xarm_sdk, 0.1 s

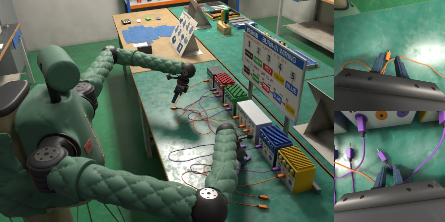R 801 77 18, 40 15 -91, 36 -93 0, 20. L 504 602 71, -41 9 -91, 22 98 -1, 31. Camera 517 -1076 1024, -3 85 -52, 100 -1 -7
right.set_servo_cartesian([800.5, 76.7, 17.9, 179.8, -25.0, 20.9])
right.set_gripper_position(152)
left.set_servo_cartesian([504.2, 602.2, 71.3, -179.6, -24.9, 167.1])
left.set_gripper_position(238)

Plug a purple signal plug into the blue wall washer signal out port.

right.set_servo_cartesian([800.7, 76.2, 17.8, 179.8, -24.9, 21.0])
right.set_gripper_position(237)
left.set_servo_cartesian([504.5, 602.0, 71.3, -179.6, -24.9, 167.1])
